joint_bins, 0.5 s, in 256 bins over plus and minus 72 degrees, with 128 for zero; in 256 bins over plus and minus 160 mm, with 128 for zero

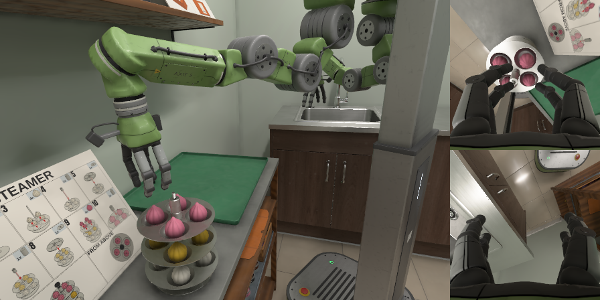R joints 24 -33 95 56 106 164 -8, 410 -342 212, 0 0 -100, 0 100 0, 126, tips 18 -74 147, 18 74 147, -18 74 147, -18 -74 147. L joints 83 48 46 6 132 132 -136, 151 772 242, 0 -8 -100, 100 -9 0, 40, tips 18 28 147, 18 -28 147, -18 -28 146, -18 27 146. Torso joints 753. Base. Camera -342 1002 490, 70 -63 -33, -68 -73 -5

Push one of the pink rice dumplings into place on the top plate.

128 128 128 128 128 128 128 255 128 128 128 128 128 128 128 128 128 128 128 128 128 115 136 130 137 112 94 82 128 128 128 128 128 128 128 128 128 128 128 128 128 128 128 128
